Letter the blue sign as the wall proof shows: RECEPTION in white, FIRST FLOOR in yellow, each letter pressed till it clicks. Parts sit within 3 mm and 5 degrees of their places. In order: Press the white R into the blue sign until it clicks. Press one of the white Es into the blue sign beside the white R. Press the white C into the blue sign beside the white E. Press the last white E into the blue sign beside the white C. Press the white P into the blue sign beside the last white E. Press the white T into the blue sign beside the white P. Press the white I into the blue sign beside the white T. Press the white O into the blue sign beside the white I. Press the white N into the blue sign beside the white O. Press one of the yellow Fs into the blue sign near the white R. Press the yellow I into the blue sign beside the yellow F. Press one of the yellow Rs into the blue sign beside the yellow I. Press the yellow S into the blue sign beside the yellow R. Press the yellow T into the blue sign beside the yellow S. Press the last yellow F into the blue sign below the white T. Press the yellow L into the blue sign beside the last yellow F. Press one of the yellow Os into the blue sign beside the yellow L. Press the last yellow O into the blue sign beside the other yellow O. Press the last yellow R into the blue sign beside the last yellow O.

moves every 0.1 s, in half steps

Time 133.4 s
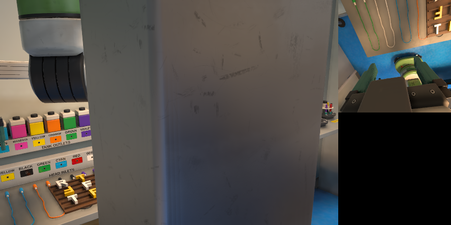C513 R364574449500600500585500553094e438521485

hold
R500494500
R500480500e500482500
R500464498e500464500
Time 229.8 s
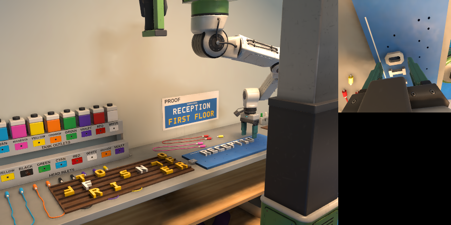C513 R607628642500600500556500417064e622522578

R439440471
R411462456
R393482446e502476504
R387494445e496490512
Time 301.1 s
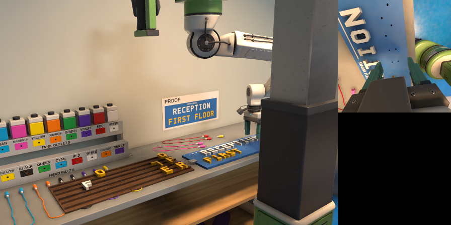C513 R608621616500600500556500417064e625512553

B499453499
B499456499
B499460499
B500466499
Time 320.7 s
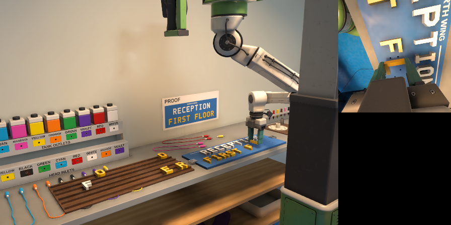C513 R610631619500600500444500583049e636552543

R498522500
R500516500
R500512500
R500510500
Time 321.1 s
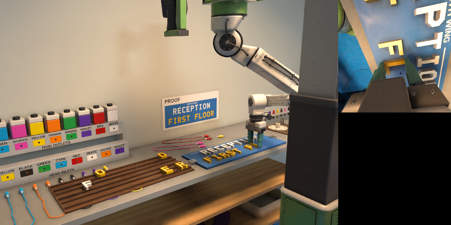C513 R610635619500600500444500583049e635553544

R500512500
R500516500e492512496
R500518500
R500524500
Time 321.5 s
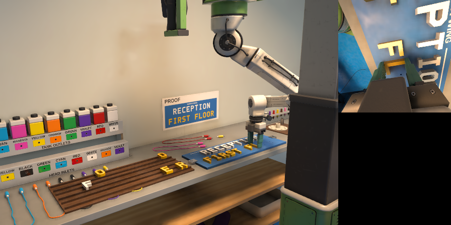C513 R610636619500600500444500583049e635555543

R500528500
hold
R500512500
R500498500
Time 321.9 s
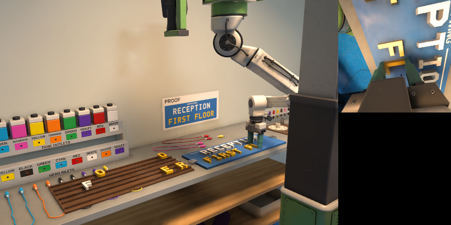C513 R610636619500600499444500583049e635555544

R500496500
hold
hold
R500494500502500500515
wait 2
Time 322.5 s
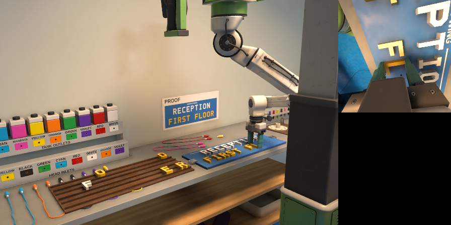C513 R610636619500600499444500583049e635555544

hold
hold
hold
hold
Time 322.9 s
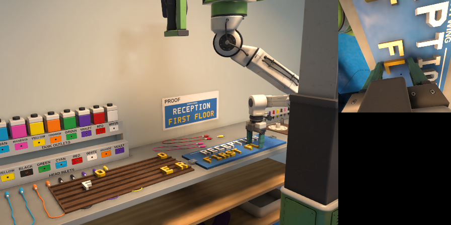C513 R610635619500600500444500583064e635554543

hold
R498492500
R498474500
R486454498500494500500
R462436497500480500500e516476510
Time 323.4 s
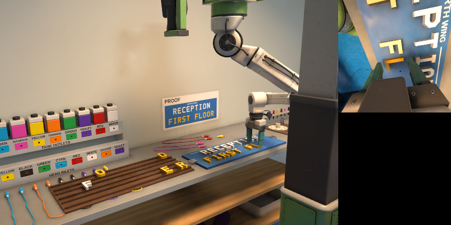C513 R609630619500600500442500582064e636552543

R430440496500464500500e515482526
R398462492500452500500e507496546
R378482491500446500500e497508566
R370494491500442500500e490516580
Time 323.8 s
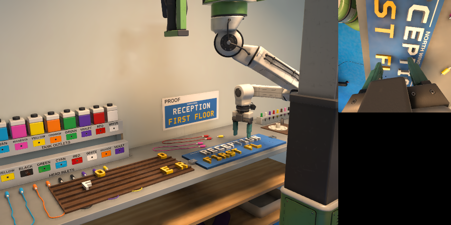C513 R588621618500600501419500559064e638550552

R370500491500442500500e480524592
R370500489498444500500e468530599
R370500489498444500500e456534605
R372500489500442500500e444536605
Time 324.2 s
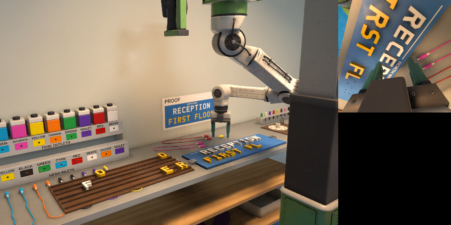C513 R560621615500600500402500519064e631556573

R372500481500442500500e432538602
R373498469500444502500e422536594
R379498457500444502500e416534584
R385500445500444500500e408534572
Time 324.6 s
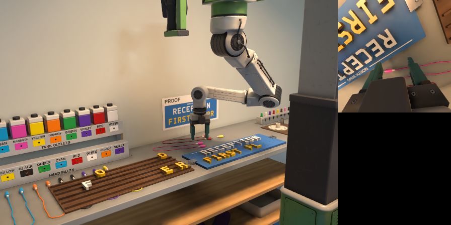C513 R533621609500600500403500476064e615564594

R387500437500444500500e397534562
R388500432500444500500e389534552
R390500432500442502500e381534541
R388500432500442502500e375532531
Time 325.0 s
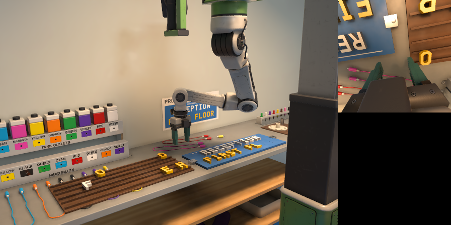C513 R509621594500600500422500437064e590572606

R388500432500444500500e368528521
R388498430500444500500e366522511
R390498430500444502500e368514503
R393500434500444502500e372504499
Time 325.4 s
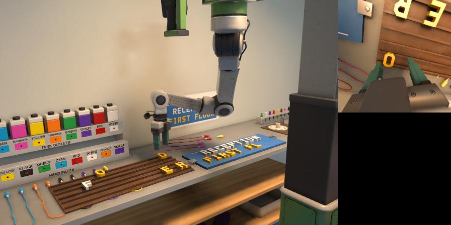C513 R485621579501600500455500411064e561577608

R395500436500446502500e374492497
R395500436500446502500e374482495
R393500434500444502500e366462501
R391500434500444502500e352428513
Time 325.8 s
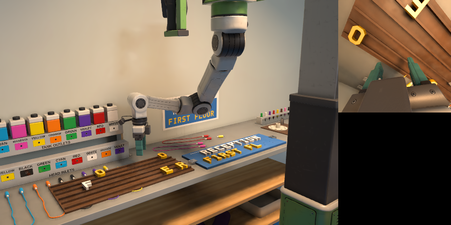C513 R465621567501600500489500401064e532573607

R387498435500444502500e352420501
R385496435498444502500
R389496434498444502500
R395496438498448504500
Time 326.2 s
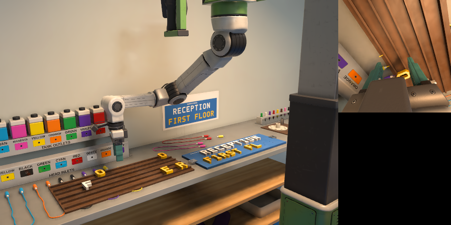C513 R439621550502600501536500407064e503558601

R407504448498456504500
R429518464500470502500
R456530479500484502500
R478530492
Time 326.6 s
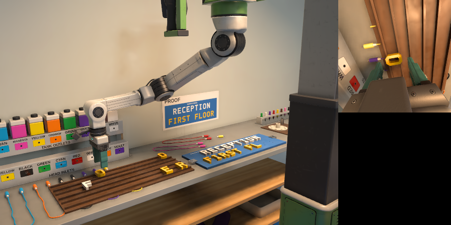C513 R424625541501600501558500418064e489552588

R492524502
hold
hold
hold
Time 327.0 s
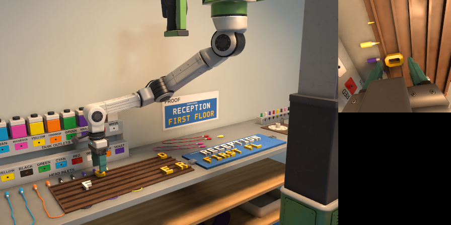C513 R423628541500600500558500419064e489553587

hold
R500500500
hold
R500506500
R500514502
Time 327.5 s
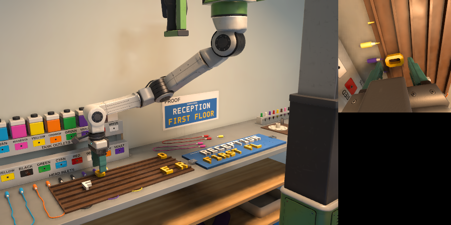C513 R423629541500600500558500418064e489553587

R500522502
R500524500
R502520500
R502514500500500500460
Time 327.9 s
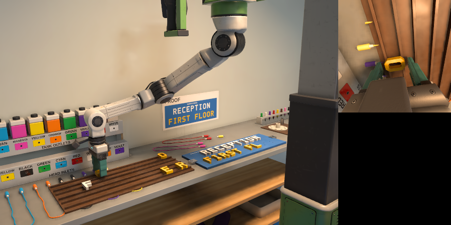C513 R423634541500600500558500418064e490554586

R500508500500500500460
R500502498500500500460
hold
hold
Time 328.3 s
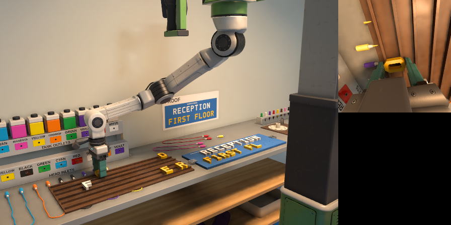C513 R423635541500600500558500418050e490555585

R500500502500500500460
R500500502500500500490
R500500500500500500490
R500498500500500500490
R502486500
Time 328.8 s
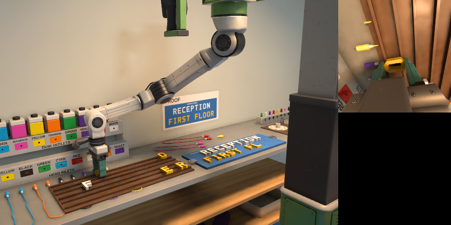C513 R423635541500600500558500418049e490555585

R504468502
R518448512e517496534
R541436525
R571450542
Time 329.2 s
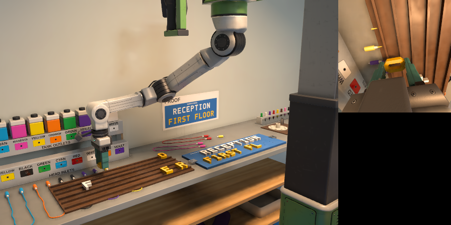C513 R427624544500600500558500418049e493554593

R595474558
R609490566
R612496568
R612500568e610522568
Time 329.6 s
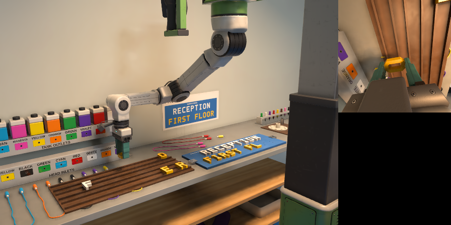C513 R449621557499600500558501418049e512558611

R612500568500502498500
R614500567
R612500568
R612502568e623486547
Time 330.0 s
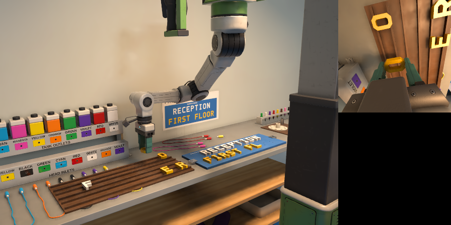C513 R472621572499600500557501418049e538559624

R612502568e627478539
R614500567e629466535
R614500567e631458529
R612500568e632452519
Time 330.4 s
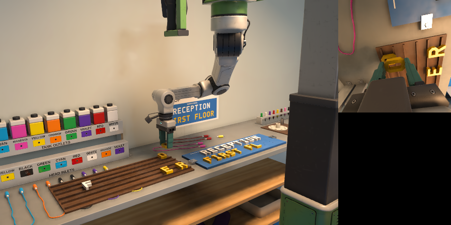C513 R496621587499600500557501418049e566553632

R612500570e630442509
R612500570e628434501
R612500568e624428491
R611500564e620428479
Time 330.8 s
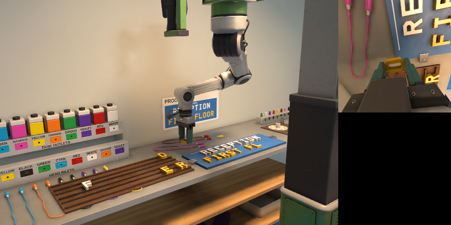C513 R520621602500600500557500418049e594539632

R611500562e613426469
R617500551e607426460
R621500541e601426450
R625500531
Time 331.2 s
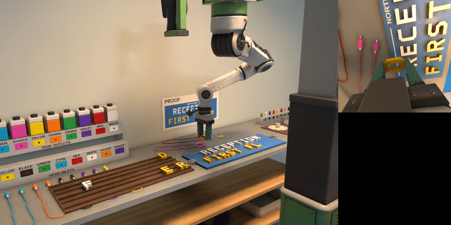C513 R546621613500600500557500418049e618523623

R627498525
R627498521e574432430
R627500521500502500500e584462398
R627500523e581486378
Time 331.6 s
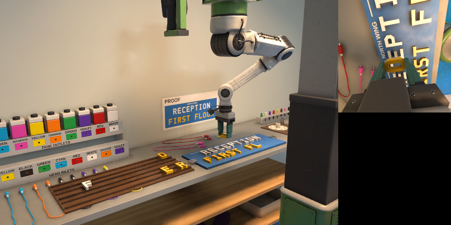C513 R573621618500600500557500418049e636509606

R627500521e567496376
R627500521e551504381
R627500521e538502395
R620500519e526504411
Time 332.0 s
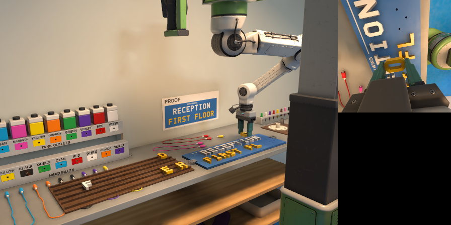C513 R600621623500600500556500417049e648509581

R612504519e515506438
R586520514
R558536511e500530482
R528540505e498544482
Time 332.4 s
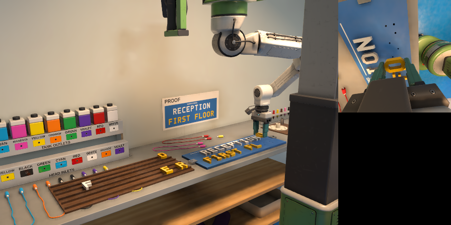C513 R620625626499600500556500417049e650512571

R510532502e496542486
R500518500e496526496
Re498510498
hold
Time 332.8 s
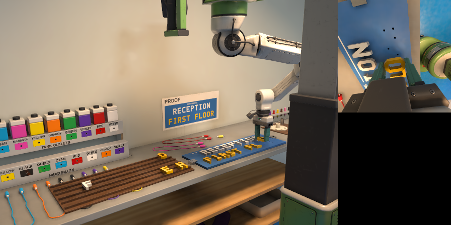C513 R621630627500600500556500417049e650518569

hold
R500512500
R500522500
R500522500
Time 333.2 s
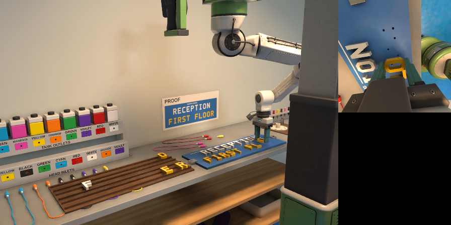C513 R621632627500600500556500417049e649520570

R500514500
R498512500
R500512500
R500512500
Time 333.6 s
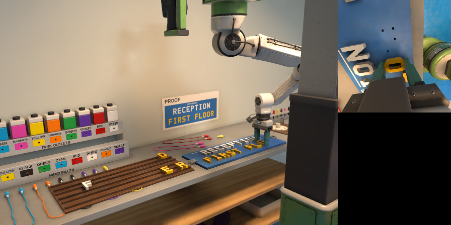C513 R621635627500600500556500417049e648522570

R500514500
R500518500
R500524500
R500528500
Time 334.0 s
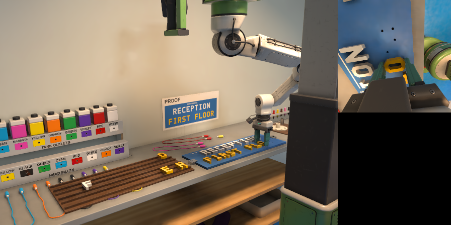C513 R621636627500600500556500417049e648523571

hold
R500514500
R500500500
R500496500
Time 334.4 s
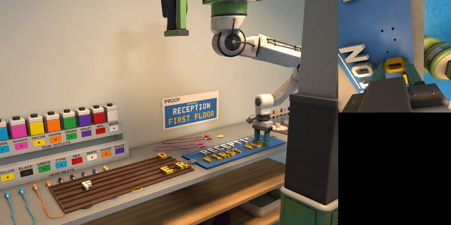C513 R621636627500600500556500417049e648523571

hold
hold
R500496500500500500515
hold
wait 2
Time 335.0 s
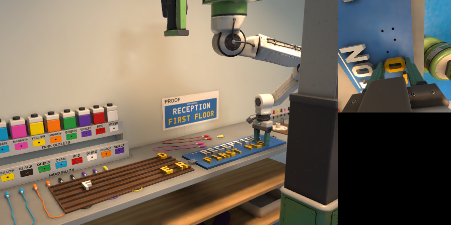C513 R621636627500600500556500417059e648522571

hold
hold
R498492500
R498476500
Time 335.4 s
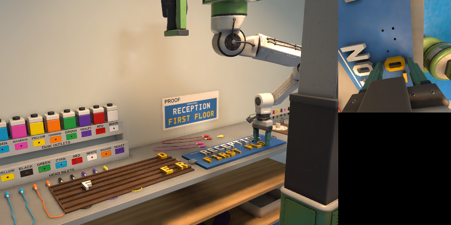C513 R621634627500600500556500417064e648522571

R488456498e508474490
R470440495
R442442489
R410458484
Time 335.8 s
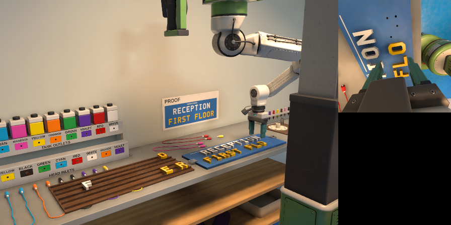C513 R611623625500600500556500417064e650515571

R388478481e491510536
R380492481e485532544
R379498479e479544550
R379500479500498500500e471550559
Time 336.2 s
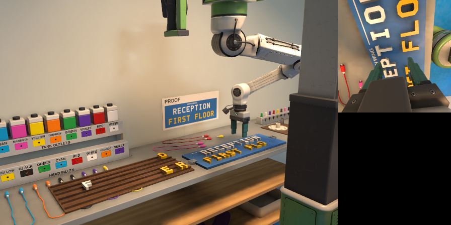C513 R586621620500600500557500417064e647520580

R380500481e463558563
R380500481e453564567
R379500479e446566569
R379500479e434568571
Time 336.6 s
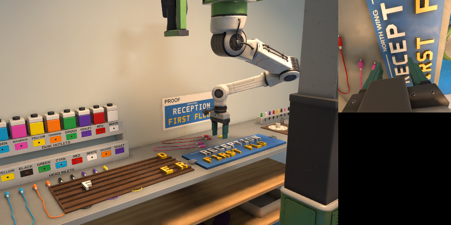C513 R563621616500600500557500418064e637533594

R379500479e423572568
R381500473e413572562
R383498465e407572554
R385498457e401570546
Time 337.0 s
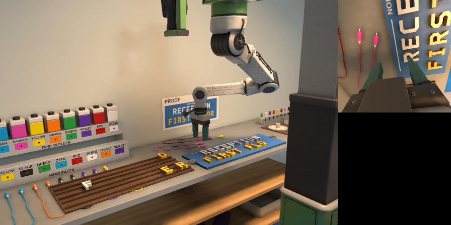C513 R534621609500600500557500418064e619549608

R389500450e395570536
R389500448500498500500e389566526
R391500446e384564517
R391500446e380558507
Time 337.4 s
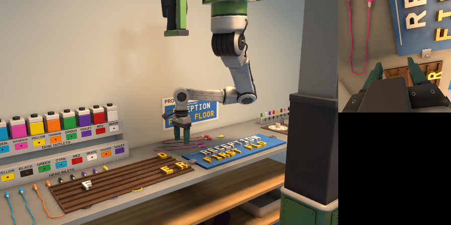C513 R510621598501600500558500418064e594563614

R395500448e380538515
R403500454e381506537
R421510464e401492534
R443526473
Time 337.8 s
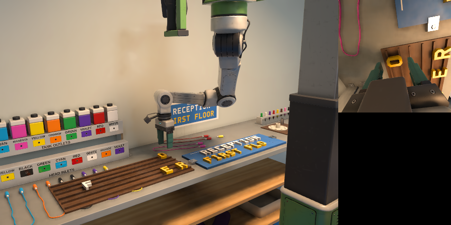C513 R491623589501600500558500418064e569567619

R468534485
R488530494
R498520500
hold
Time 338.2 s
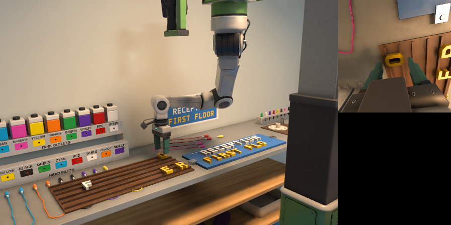C513 R488628587500600500558500418064e565569618

hold
hold
hold
R500508500
R500516500
